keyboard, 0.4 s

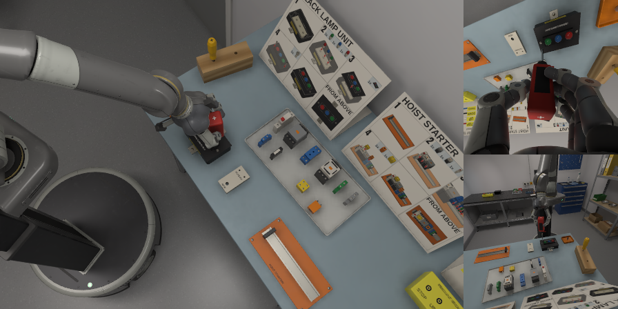R -48 1035 449, 38 92 12, -27 -2 96, 36, tips 0 -29 176, 30 15 175, 0 30 178, -30 26 177. Camera 1287, 0 94 33, 100 0 0

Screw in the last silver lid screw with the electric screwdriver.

> d1 f11 s3 x15
